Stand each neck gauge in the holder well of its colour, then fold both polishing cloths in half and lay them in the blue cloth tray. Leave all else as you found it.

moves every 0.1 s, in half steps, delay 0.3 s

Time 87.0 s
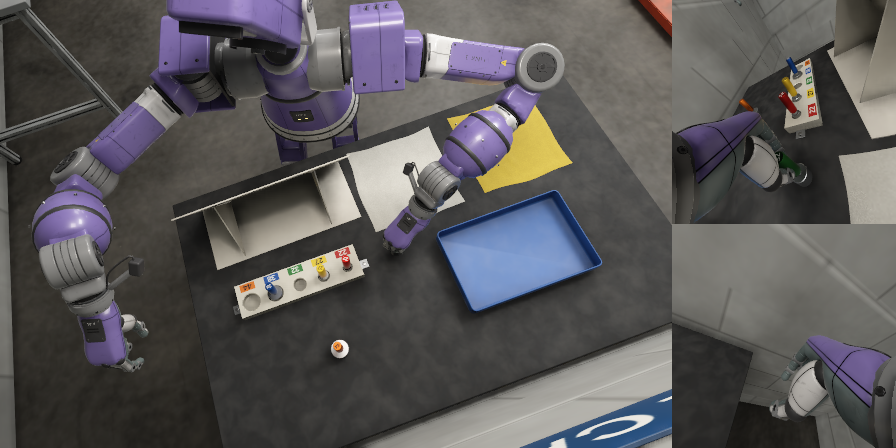C567 R392692273500600500503500400021t515522624i515572626m507543574r490540566e356677355 L514755342500600500572500570004t515466624i515438625m506456566r490459558e584681406

L417430467500494500500m500499499r500499499
L414434468500494500500e459554399
L412434467500492500500e446544389
L411436468500492500500e434534385
L410436467499494502500
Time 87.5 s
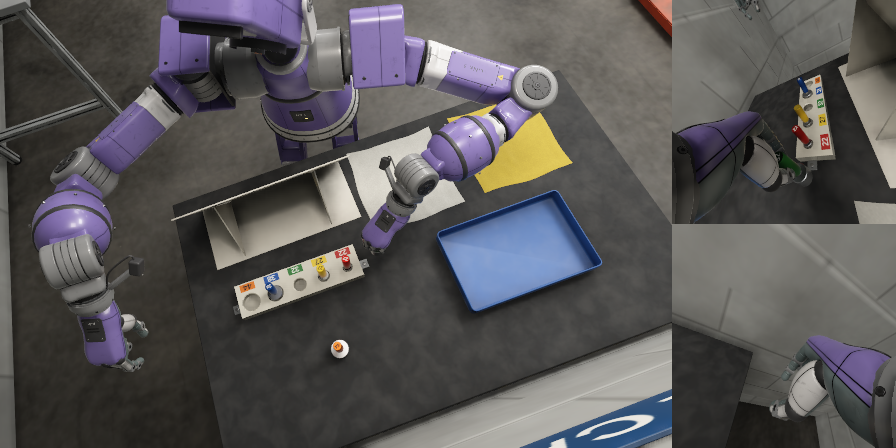C567 R392692273500600500503500400021t515522624i515572626m507543574r490540566e356677355 L500739337500600500568500573004t515466624i515438625m507456563r490458556e580690394

L410440467500494500500
L411440465500494500500
L406446465500492500500
L405460466499492502500
L410496467497490500500
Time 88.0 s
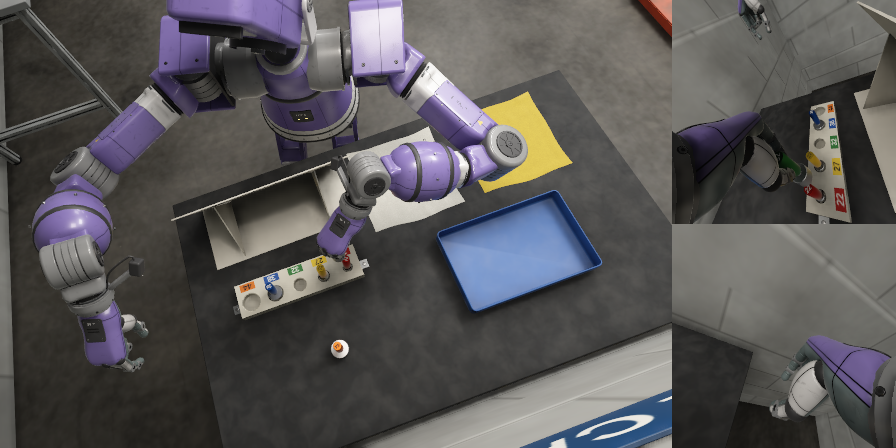C567 R392692273500600500503500400021t515522624i515572626m507543574r490540566e356677355 L479724329500600500564500577004t515466624i515438625m507455563r490457555e562698365

L424538471497488500500
L453580482499490502500e462540497
L482602494499492502500e496550519
L500610500499494502500e510554530
L503602502499494502500e510552533
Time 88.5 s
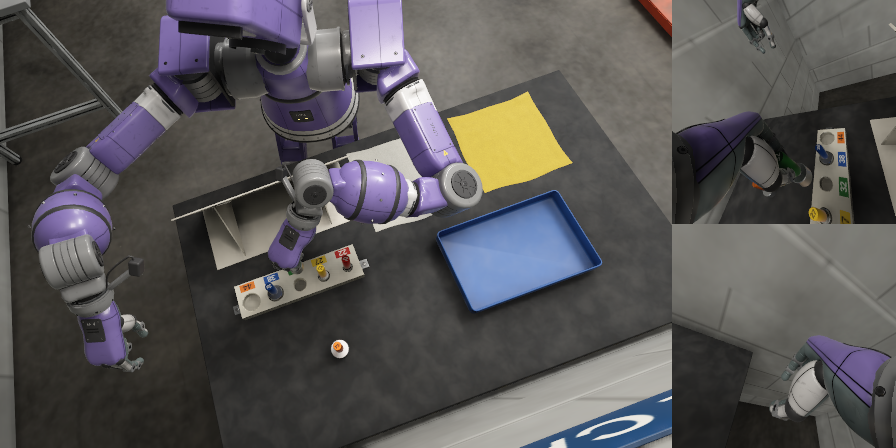C567 R392692273500600500503500400021t515522624i515572626m507543574r490540566e356677355 L454718320500600500557500582004t515466624i515438625m507455563r490457555e538698347

L503578502500496500500e507538528
L502554501e503526520
L500526500498498499500e503512510
hold
L500498500
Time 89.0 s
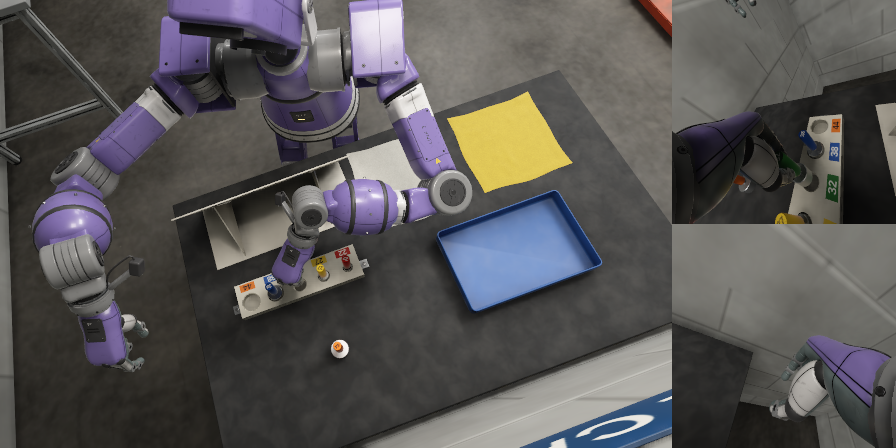C567 R392692273500600500503500400021t515522624i515572626m507543574r490540566e356677354 L451743319500600500552500585004t515466624i515438625m507455563r490457555e538710353

hold
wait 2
L500502500502500501500
L500506500500500503500
L501510498500500503500
L502510501
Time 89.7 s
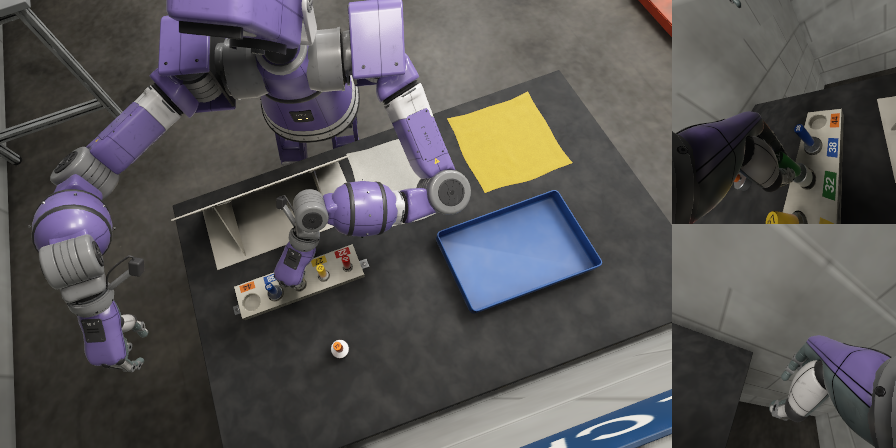C567 R392692273500600500503500400021t515522624i515572626m507543574r490540566e356677355 L452746319500600499551501586004t515466624i515438625m507455563r490457555e538712354

L502512501
L500512500
L501510498
L500508500
L500510500
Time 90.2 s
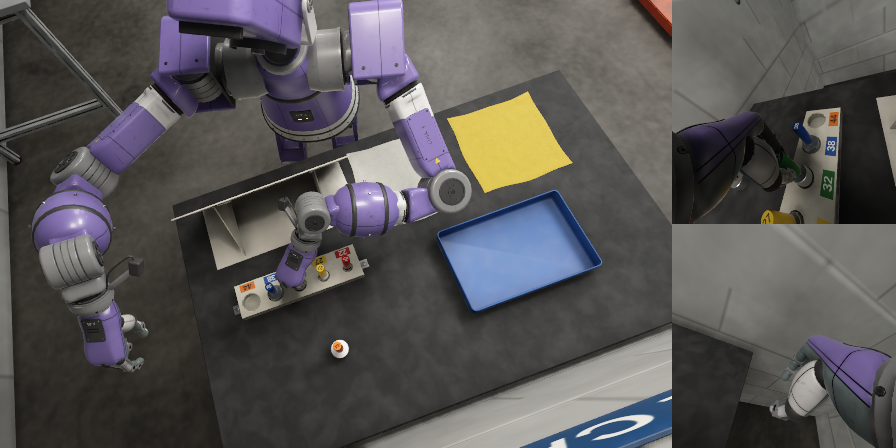C567 R392692273500600500503500400021t515522624i515572626m507543574r490540566e356677355 L452749319498600500551501586004t515466624i515438625m507455563r490457555e539713356

L500510500
L500510500
L500510500
L500510500
L500506500
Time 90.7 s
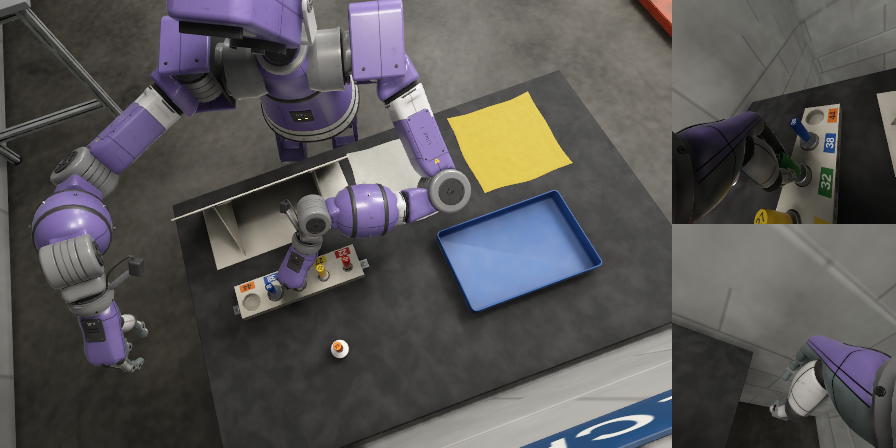C567 R392692273500600500503500400021t515522624i515572626m507543574r490540566e356677355 L452752319499600500551501586004t515466624i515438625m507455563r490457555e539714357

hold
L500502500
hold
Lt502480493i503521492
Lt501492498i501508498
Lt500501500i500499500
Lt500501500i500499500
Lt500501500i500498500
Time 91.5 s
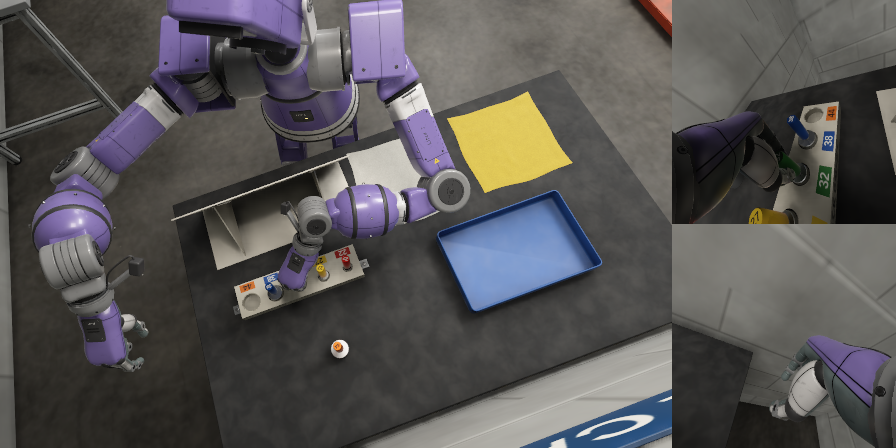C567 R392692273500600500503500400021t515522624i515572626m507543574r490540566e356677355 L452754319498600499551501586006t515467624i515437625m507455563r490457555e539715357

L500502500t500502500i500498500
Lt500506500i500495500m500500501r500501501
Lt500507500m500501505r500501505
Li500498500m500502507r500501505
Lm500501507r500501505
L500498500t500503500i500498500m500500503r500501505
L502486497500498500500m500500502r500501505
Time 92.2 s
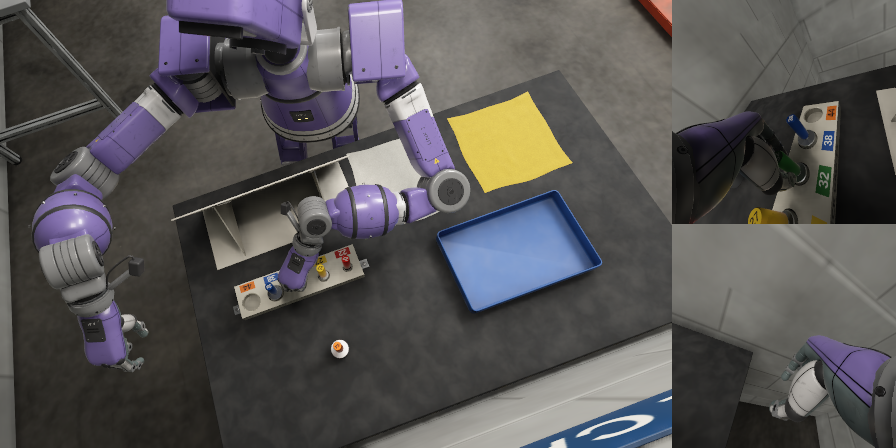C567 R392692273500600500503500400021t515522624i515572626m507543574r490540566e356677355 L452754319499600500551501586015t515473624i515431625m507456564r490458557e539715357

L504468491500494500500i500498500m500500502
L518456469500490500500
L534454445501486498500m500500502r500500501
L552462421501484498500m500500502e519462484
L557474410501484498500m500499502e518464489
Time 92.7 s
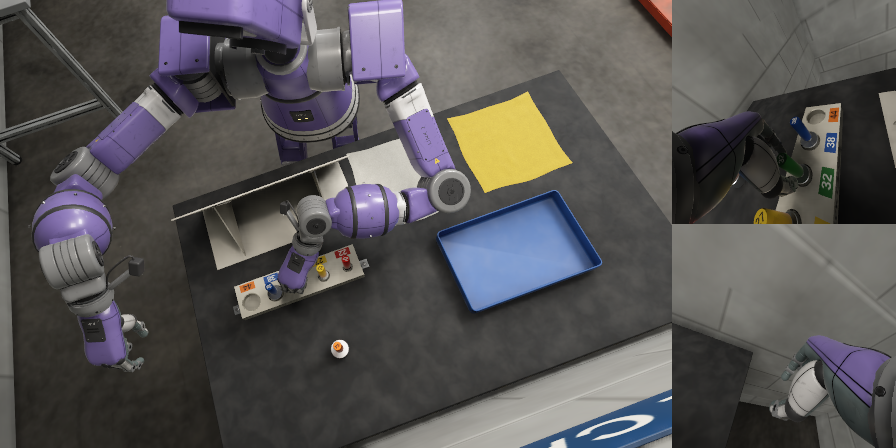C567 R392692273500600500503500400021t515522624i515572626m507543574r490540566e356677355 L452752319499600500550501586019t515477624i515429625m507457571r490459565e538714356

L561486406500484500500e516474492
L562490404500484500500e510478493
L561496408498486499500e504482491
L555494414498486499500e499482492
L542498434498490499500
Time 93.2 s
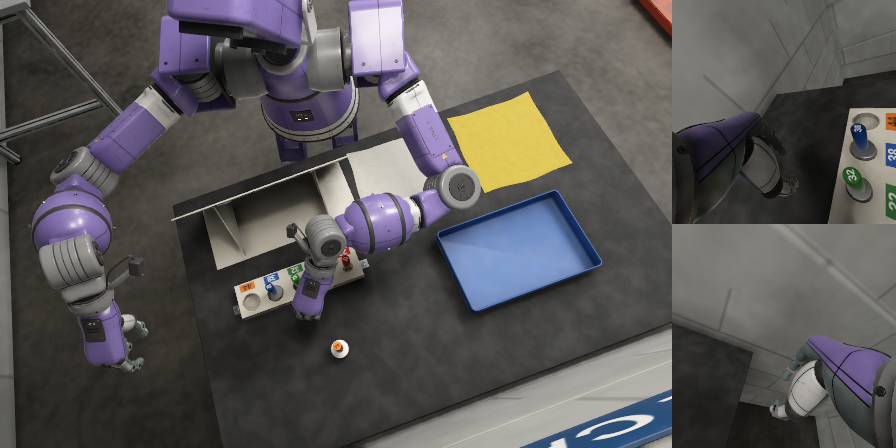C567 R392692273500600500503500400021t515522624i515572626m507543574r490540566e356677355 L464743299499600500538500593020t515478624i515428625m507456574r490459566e542706353

L529498454500492500500
L515498476
L506498492
hold
L500500500498500499500
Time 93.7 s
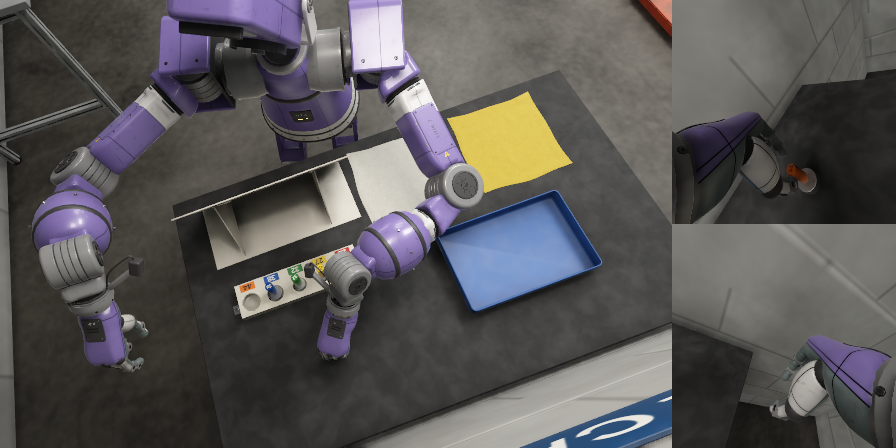C567 R392692273500600500503500400021t515522624i515572626m507543574r490540566e356677355 L477742280500600501528499596020t515478624i515428625m507456574r490459566e542702351

hold
hold
hold
L500516500
L500532500
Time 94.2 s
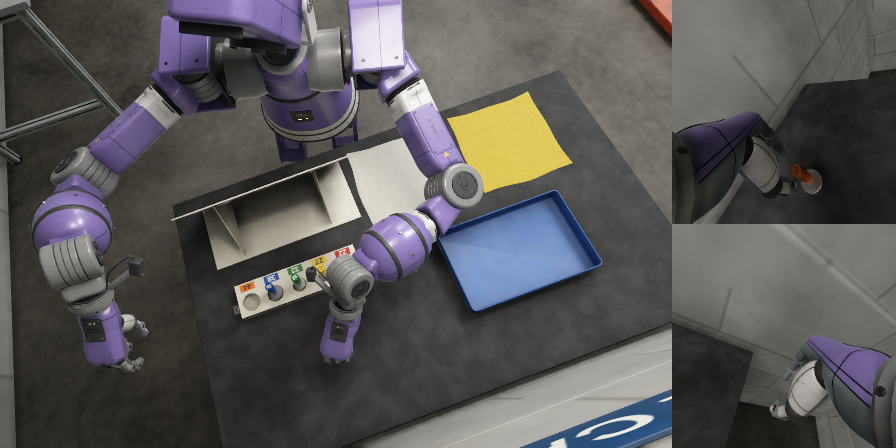C567 R392692273500600500503500400021t515522624i515572626m507543574r490540566e356677354 L478742279500600500527500596020t515478624i515428625m507456574r490459566e542702351

L500550500
L501556498t500498500i500502500
L500552500t500495499i500505499m500500499
L500542500t500499500i500501500m499500500
L500522500t500495499i500505499m500500499
Lt501489498i501511498m500500497r500500497
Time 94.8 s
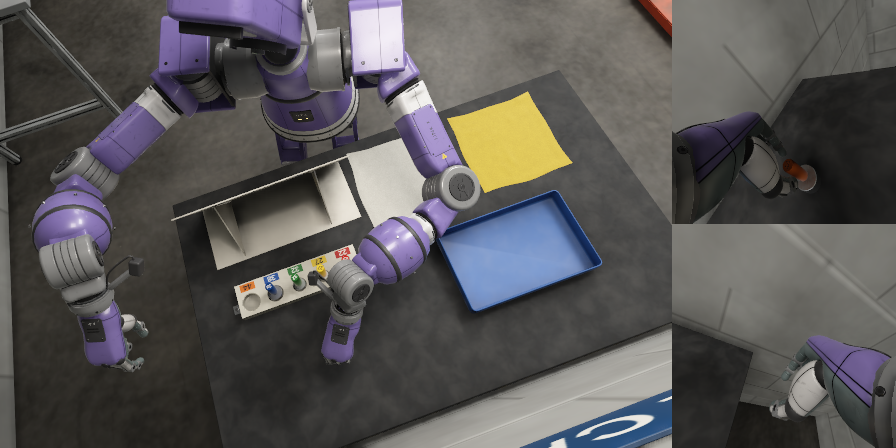C567 R392692273500600500503500400021t515522624i515572626m507543574r490540566e356677354 L477750279500600500527500596020t515477624i515429625m507456574r490459566e541706352

Lt500499500i500501500m500500501r500501500
Lt500503501r500500501
Lt500500501i500501500m500500502r500500501
Lt501487497i502514496m500500497r500499498
Lt502476492i503524492r500500497
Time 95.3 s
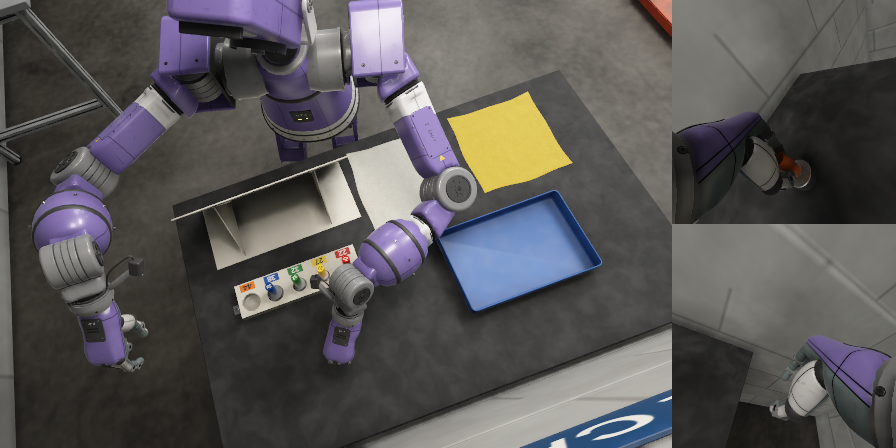C567 R392692273500600500503500400021t515522624i515572626m507543574r490540566e356677354 L477756279500600500527500596008t515469623i516437624m506456572r490460564e540708353

Lt503477491i504523491m500500497r500500497
Lt503477491i504523491m500500497r500500497
Lm500500497r500500497
Lm500500497r500500497
Lt503477491m500500497r500499497
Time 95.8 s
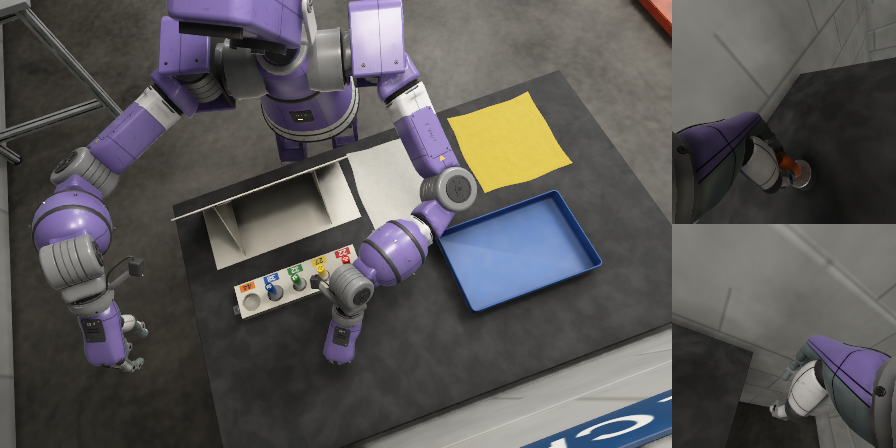C567 R392692273500600500503500400021t515522624i515572626m507543574r490540566e356677354 L478756279500600500527500596005t515467623i517439624m506456571r490460563e540708353

hold
Lm500500497r500499497
L500498500
L496488502500502500500
L488474506500504500500m500499498r500499499
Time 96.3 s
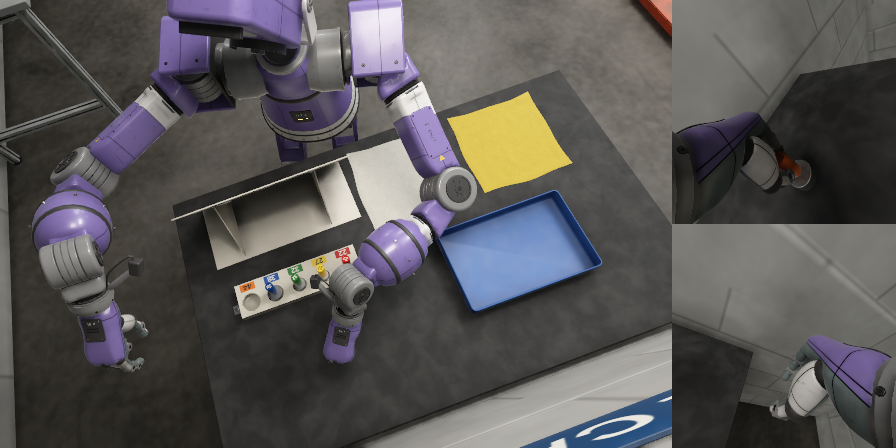C567 R392692273500600500503500400021t515522624i515572626m507543574r490540566e356677354 L477756279500600500527500596005t515467623i516439624m507456567r490459559e540708353

L464464518499506502500
L439460532500510500500e484488485
L420468543500512500500e472492481
L412474544500512500500e462498481
L408484549500510500500e453506482
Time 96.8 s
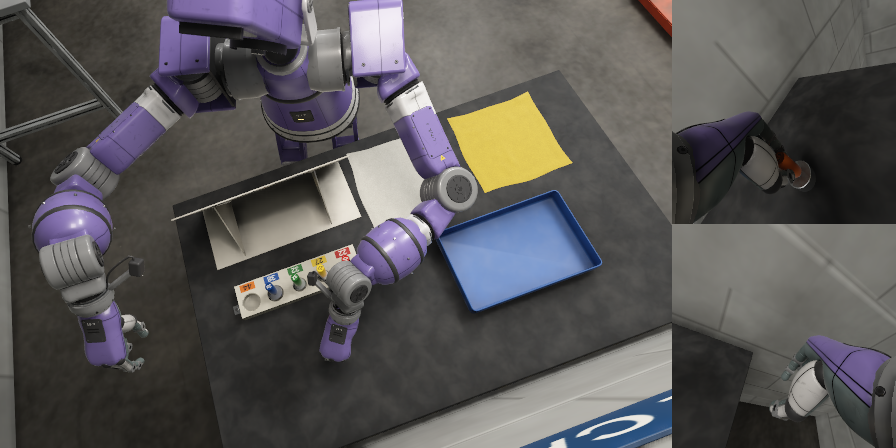C567 R392692273500600500503500400021t515522624i515572626m507543574r490540566e356677354 L475752280500600500529500596005t515467623i516439624m507455563r490457556e539707353

L407484547500510500500e449506482
L406486549500512500500e445506484
L407488547500512500500e441504486
L406488549499510502500e437504488
L410492547499510502500e436504489
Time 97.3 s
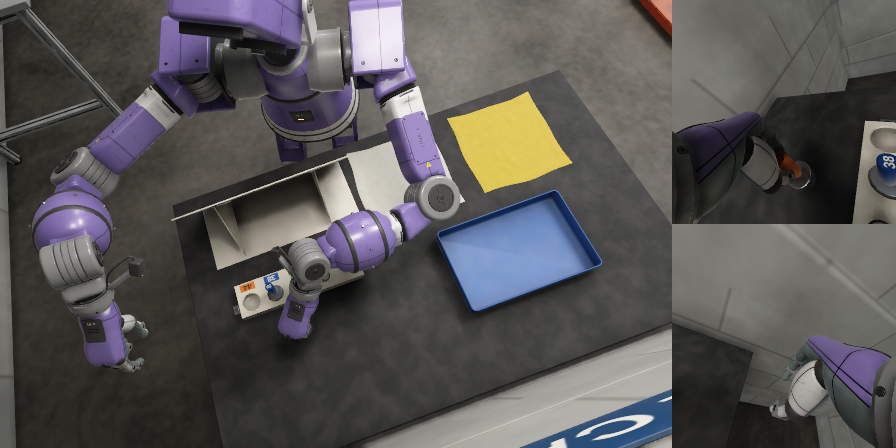C567 R392692273500600500503500400021t515522624i515572626m507543574r490540566e356677354 L452746292500600500539500592005t515467623i516439624m507455563r490457556e529707348

L412496547500510500500e436504492
L424500538500510500500e441502496
L443506530500508500500
L466512519502506501500
L486510509
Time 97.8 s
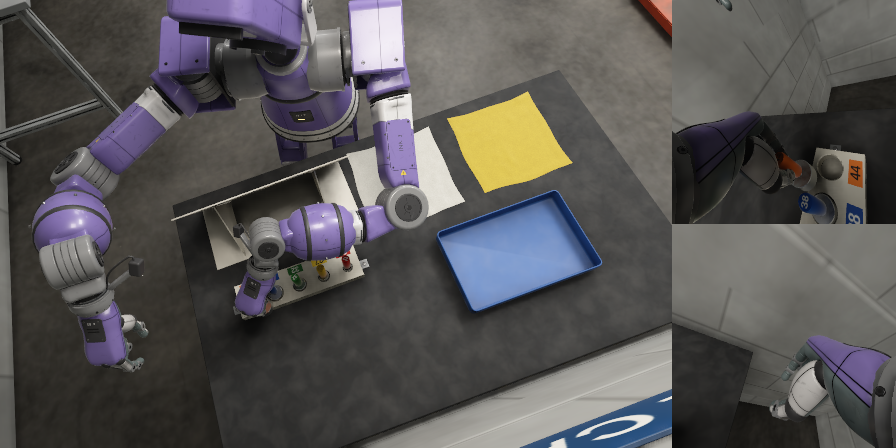C567 R392692273500600500503500400021t515522624i515572626m507543574r490540566e356677354 L429744304500600499547501588005t515467623i516439624m507455563r490457556e513709345

hold
hold
hold
hold
L501500498
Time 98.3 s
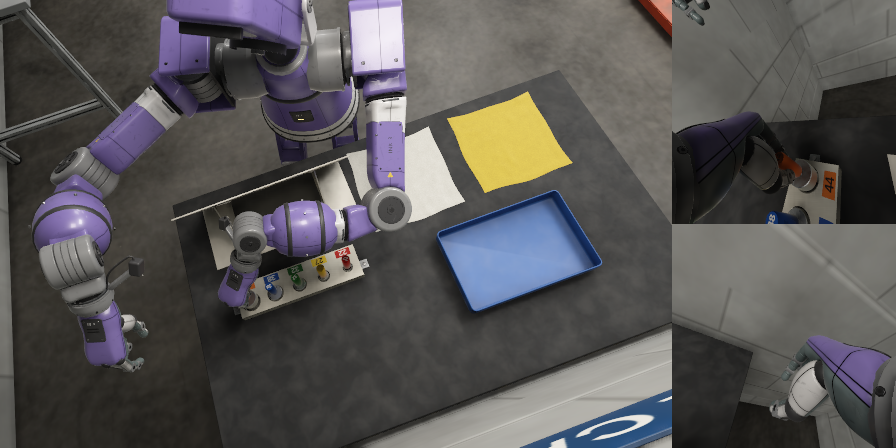C567 R392692273500600500503500400021t515522624i515572626m507543574r490540566e356677354 L420746308500600500551500586005t515467623i516439624m507455563r490457556e507710345

L500504497499500502500
L498508496
L500510497
L500510500502500501500
L500510500
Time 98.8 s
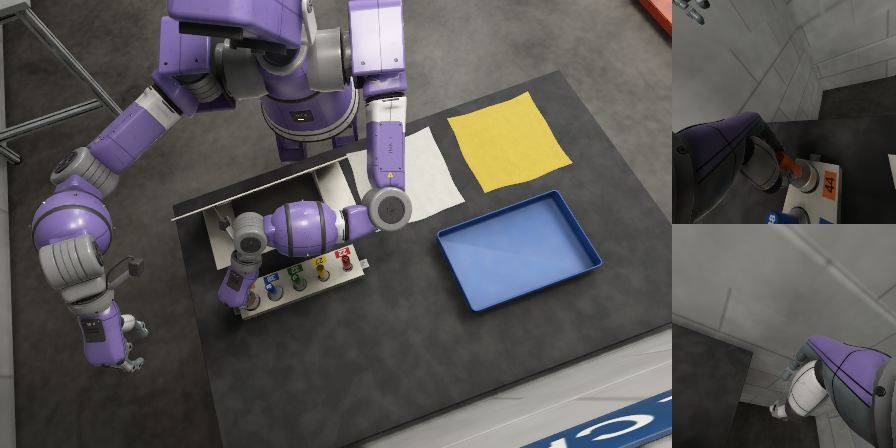C567 R392692273500600500503500400021t515522624i515572626m507543574r490540566e356677354 L420747308499600500551501586005t515467623i516439624m507455563r490457556e507710346

L500508500
L500508500
L500510500
L500510500
L500508500
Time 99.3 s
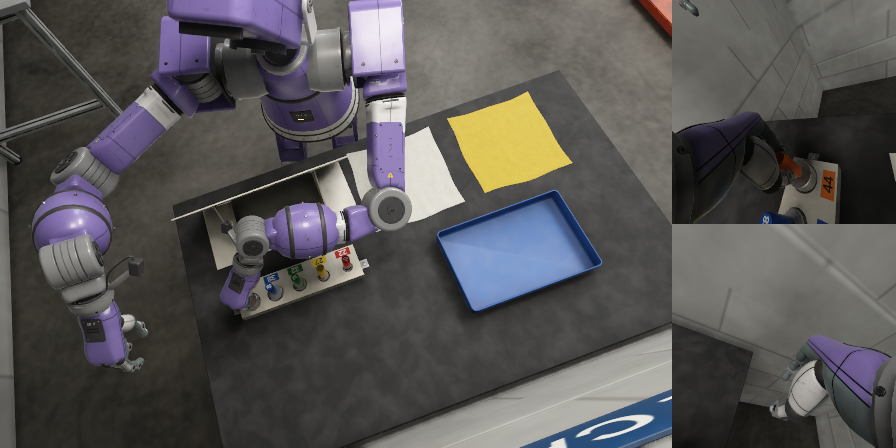C567 R392692273500600500503500400021t515522624i515572626m507543574r490540566e356677354 L420750308499600500551501586005t515467623i516439624m507455563r490457556e507712346

L502508501t504477491i504523490
L502510501
hold
hold
hold
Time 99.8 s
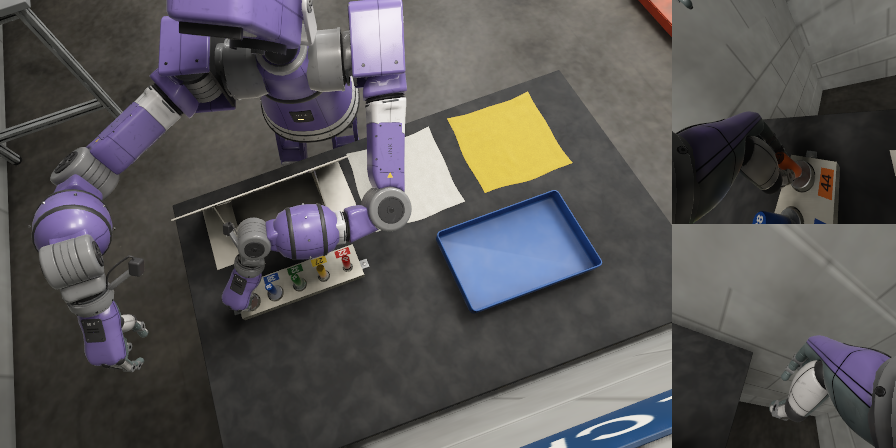C567 R392692273500600500503500400021t515522624i515572626m507543574r490540566e356677354 L420753308499600500551501586005t515467623i516439624m507455563r490457556e507713347

L500504500t502487496i502513496
Lt500499500i500501500
Lt500501500i500499500
Lt500501500i500499500
Lt500502500i500498500
Lt500502500i500498500
Lt500503500i500497500
Lt500504500m500501502r500501502
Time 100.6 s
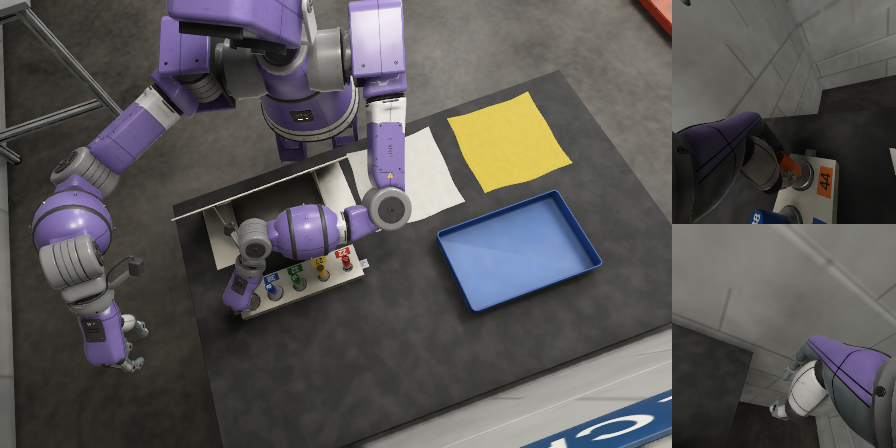C567 R392692273500600500503500400021t515522624i515572626m507543574r490540566e356677354 L420754308498600500551501586009t515470624i516437625m507455563r490457556e507713348

Li500498500m500501506r500501505
Lt500503501i500498501m500502507r500503506
L500492500t500504501i499495501m500501507r500502506
L503478500500498500500m500500502r500501505
L517462500500496500500t500505500i500495500m500500502
L545452504500492500500t500508500i500492500m500500502r500500502e537480490
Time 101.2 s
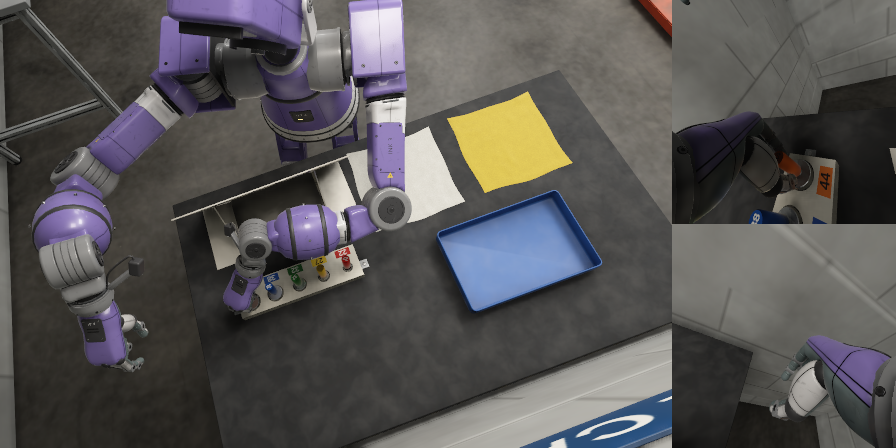C567 R392692273500600500503500400021t515522624i515572626m507543574r490540566e356677354 L420754308498600500551501586015t515475624i516433625m507457568r490459560e507714348

L572452504500488500500
L592460504500488500500m499499502r500500501
L605472507501488498500
L610480507501488498500m500499501
L607486508501488498500e591488526
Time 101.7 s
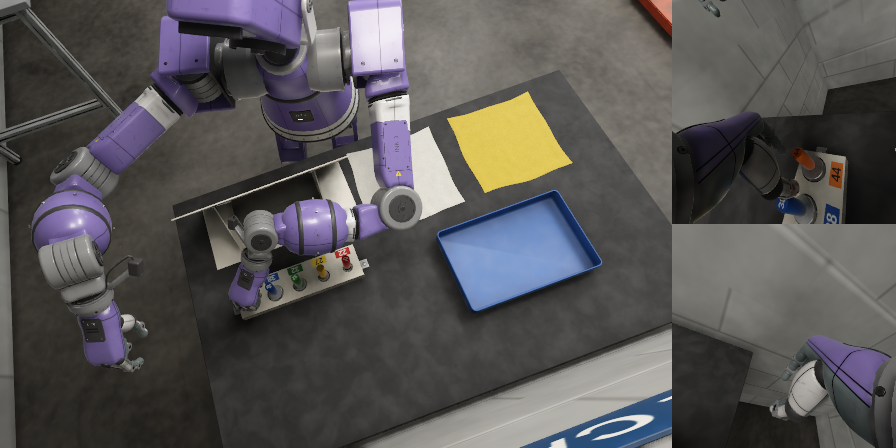C567 R392692273500600500503500400021t515522624i515572626m507543574r490540566e356677355 L426746308498600500547501588026t515482624i515424626m507457572r490460565e514710346

L607488508501490498500e592484531
L610488507501490498500e592482537
L610490507501490498500
L608488506501490498500
L608488506501490498500
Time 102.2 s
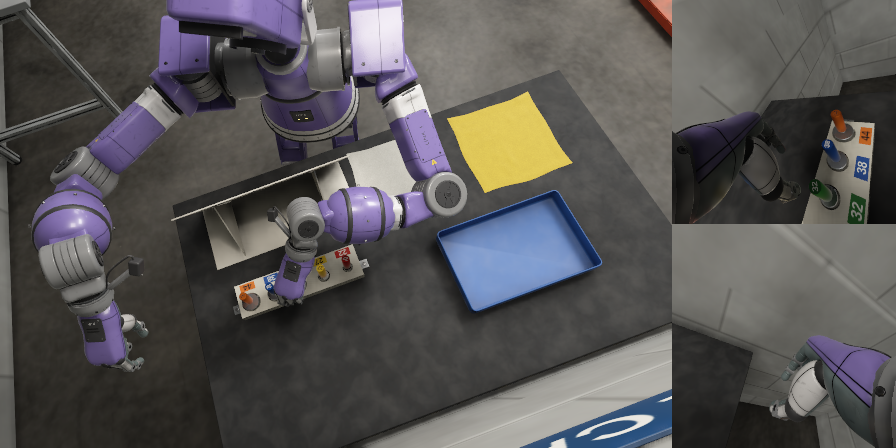C567 R392692273500600500503500400021t515522624i515572626m507543574r490540566e356677355 L455739310499600499537501593031t515485624i515422626m506456574r490460566e537708352

L610488507501488498500
L607488508501488498500
L610488507501488498500e574456568
L610488507501490498500
L605488507500490500500
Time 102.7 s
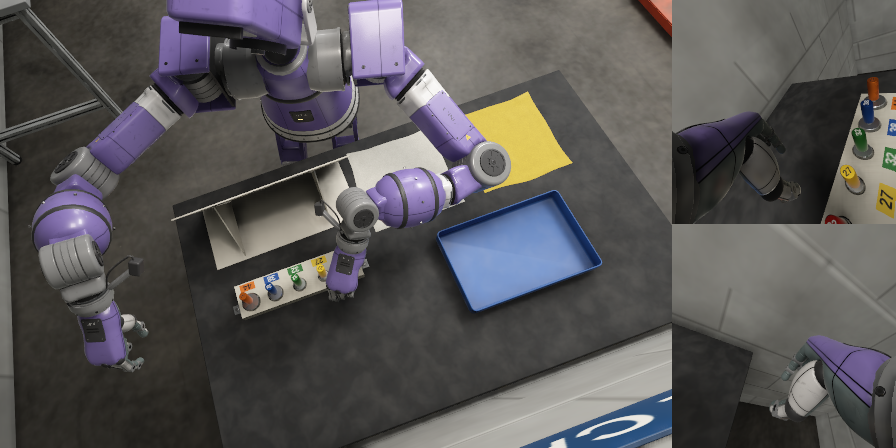C567 R392692273500600500503500400021t515522624i515572626m507543574r490540566e356677354 L484736312499600499528501596031t515485624i515422626m506456574r490460566e559703365

L598490506500490500500
L585490504500492500500
L562492504501494498500
L540496503
L517498500
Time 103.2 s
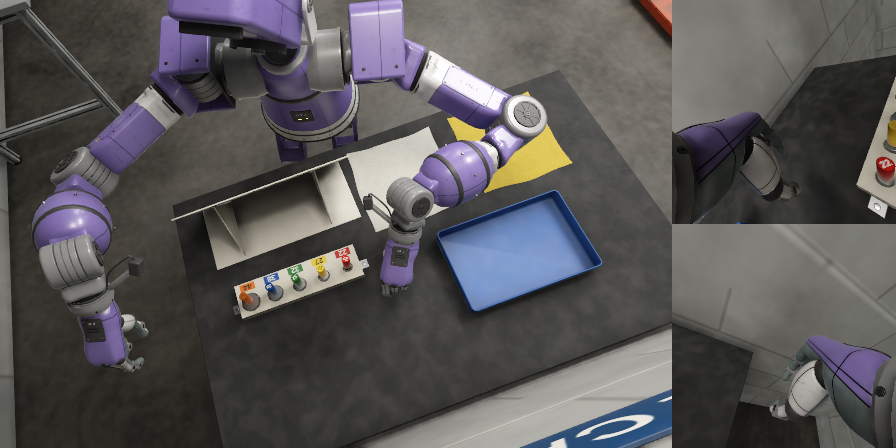C567 R392692273500600500503500400021t515522624i515572626m507543574r490540566e356677355 L511733313500600499519501598031t515485624i515422626m506456574r490460566e576692384

L506500499
hold
hold
hold
hold
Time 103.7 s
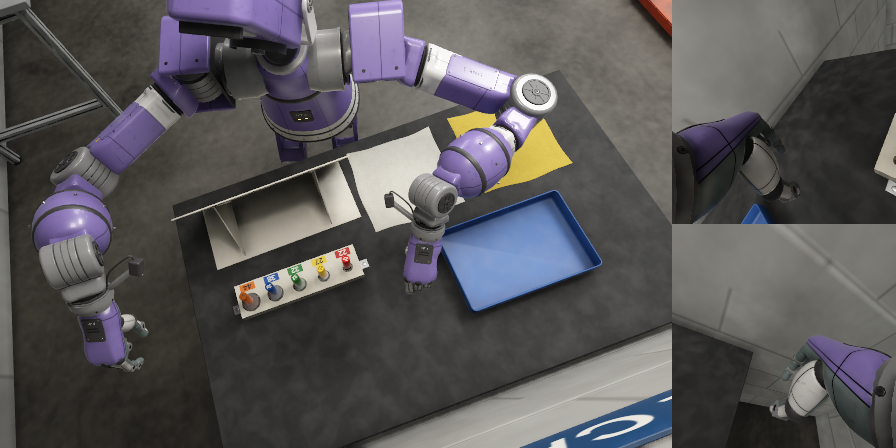C567 R392692273500600500503500400021t515522624i515572626m507543574r490540566e356677355 L520732314500600500516500599031t515485624i515422626m506456574r490460566e579687390

B495500504
B485499512
B473498522
B461497532
B452496539
B444495546
B437494551
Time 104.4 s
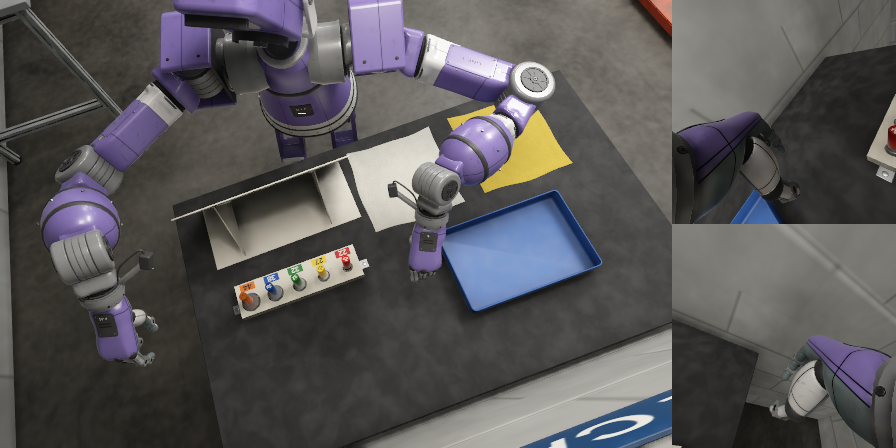C567 R398692277500600501507501400021t515522624i515572626m507543574r490540566e358677357 L524733323500600500512500599031t515485624i515422626m506456574r490460566e580688399

B433494555
B431493556
B431493557
B434493555
B437494552
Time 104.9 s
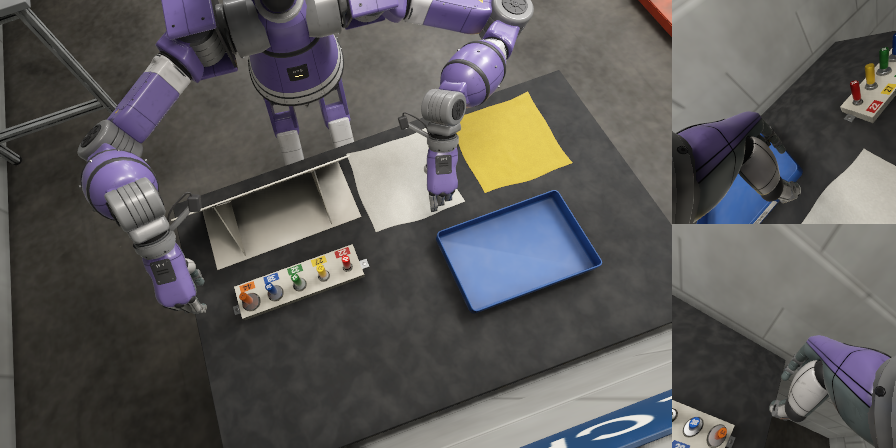C567 R420692300500600500525500403021t515522624i515572626m507543574r490540566e366677370 L536732368500600500495500600031t515485624i515422626m506456574r490460566e578688449

B442495548
B450496541
B460497533
B470498524
B482499515
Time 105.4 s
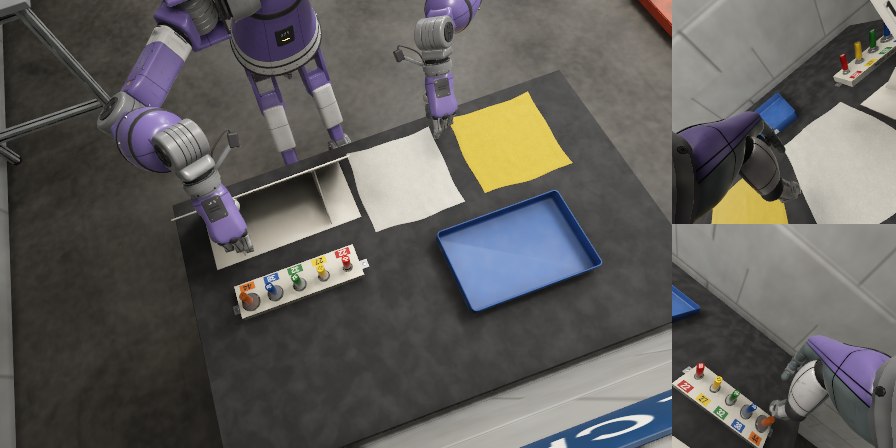C567 R437692325500600500541500409021t515522624i515572626m507543574r490540566e373677387 L540732412500600500478500597031t515485624i515422626m506456574r490460566e565688505

hold
hold
hold
hold
hold
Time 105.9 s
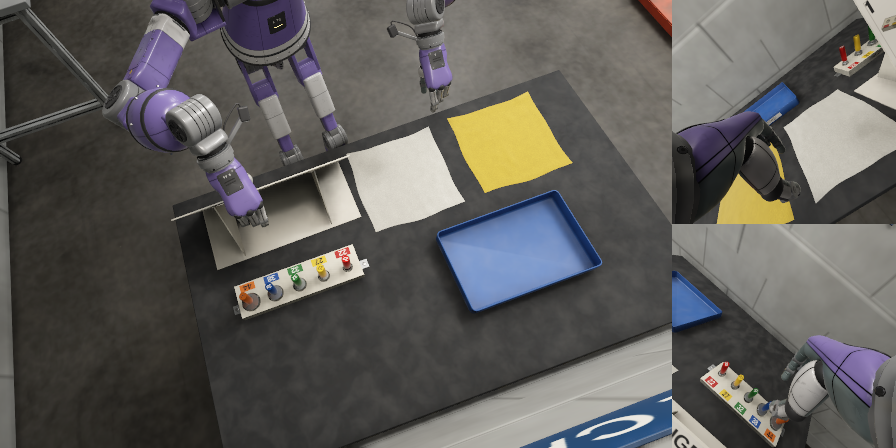C567 R443692338500600500548500412021t515522624i515572626m507543574r490540566e374677394 L539732432501600500470500595031t515485624i515422626m506456574r490460566e557687527

hold
hold
hold
hold
Lt500504501i501494501m499500507
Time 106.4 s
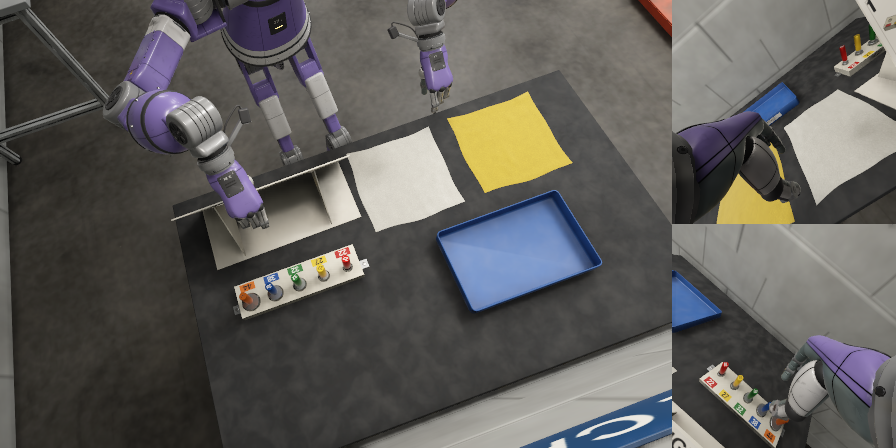C567 R443692337500600500548500412021t515522624i515572626m507543574r490540566e374677394 L539732431500600500470500595031t515485624i515422626m506456574r490460566e557688526

Lt500513501i504485501m499494526
Lt500521500i506479500m499469545
Lt500522498i506481498m502445541
Li503490498m502444523
Lm500466505
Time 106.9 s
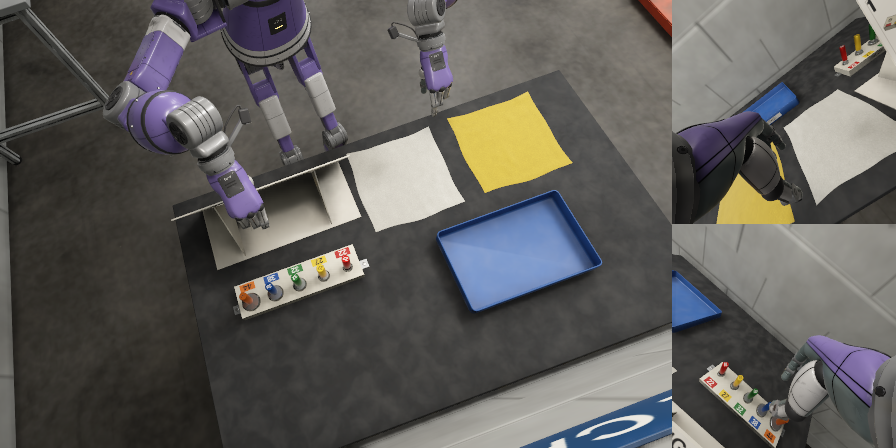C567 R443692337500600500548500412021t515522624i515572626m507543574r490540566e374677394 L539732431500600500470500595040t515490625i517414627m504457584r490460566e557688526

Lm500486499
Lm499496500
hold
hold
hold
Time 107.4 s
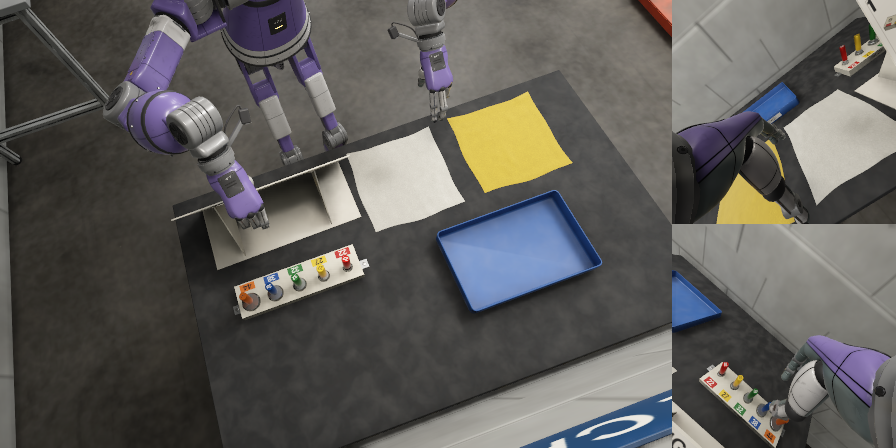C567 R443692337500600500548500412021t515522624i515572626m507543574r490540566e374677394 L539732431500600500470500595096t515512623i524396625m507394625r490460566e557688526

hold
Rt500498500i500502500m499500501
Rt499490502i501511502m499501513
Rt500479501i503522501m498517536
Rt500472499i507527499m498547547
Rt500476497i506521497m499558535
Rt500485497i505512497m502541513
Rm502522501
hold
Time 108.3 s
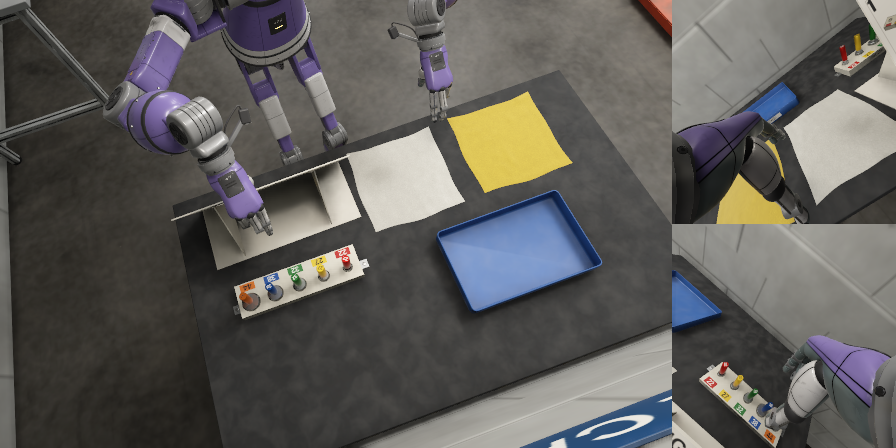C567 R443692337500600500548500412060t515502626i518594627m504560612r490540566e374677394 L539732431500600500470500595096t515512623i524396625m506394626r490460566e557688526

Ri501502499
hold
hold
hold
hold
